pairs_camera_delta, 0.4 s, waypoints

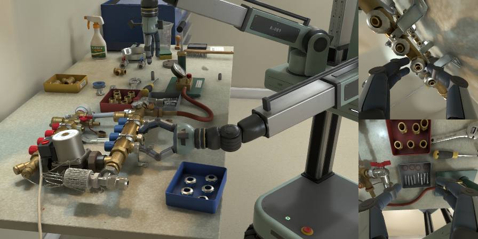R -100 -230 1430, 2 90 43, 14 -43 89, 70, tips 0 -44 144, 12 43 145, -12 43 145. L -100 57 1118, -99 2 13, -1 96 -28, 34, tips 0 26 145, 12 -25 146, -12 -25 146. Camera 1361, -1 -90 -43

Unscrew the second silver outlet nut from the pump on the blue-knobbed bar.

R: position x=+0 y=+0 z=+0 grip=-1 thumb thumb_x=+0 thumb_y=+0 thumb_z=+0 index index_x=+0 index_y=+0 index_z=+0 middle middle_x=+0 middle_y=+0 middle_z=+0 | L: position x=+0 y=+1 z=+0 rotation rx=+0.2 ry=+0.1 rz=+0.1 grip=-9 thumb thumb_x=+0 thumb_y=-2 thumb_z=+0 index index_x=+0 index_y=+7 index_z=+0 middle middle_x=+0 middle_y=+7 middle_z=+0
